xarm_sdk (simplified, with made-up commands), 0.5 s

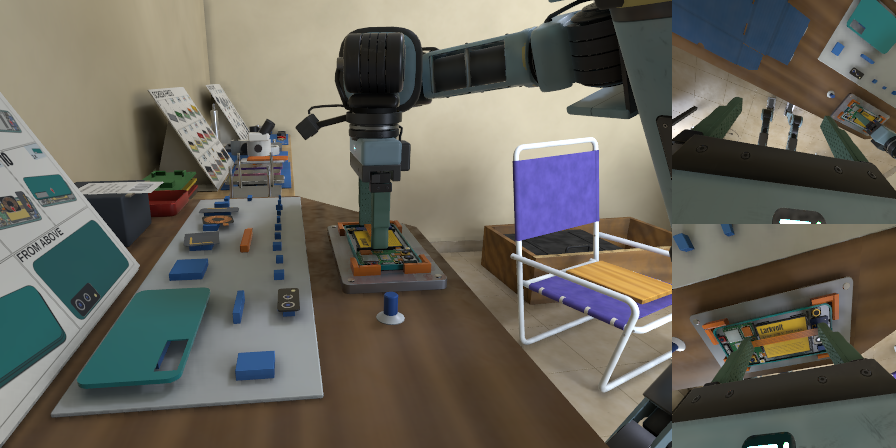R 412 -290 34, 0 0 -100, -25 -97 0, 90. L 500 73 284, 0 0 -100, 0 -100 0, 110. Base. Camera 669 261 226, -33 -90 -30, -94 35 -1
right.set_servo_cartesian([412.3, -290.3, 34.1, -180.0, 0.1, -14.6])
right.set_gripper_position(697)
left.set_servo_cartesian([499.9, 72.6, 284.2, 180.0, 0.0, 0.0])
left.set_gripper_position(850)
base.move(0.0, 0.0, 0.0)

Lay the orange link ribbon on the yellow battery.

right.set_servo_cartesian([413.3, -290.6, 30.1, -180.0, 0.1, -14.7])
right.set_gripper_position(675)
base.move(0.0, -0.1, 0.0)
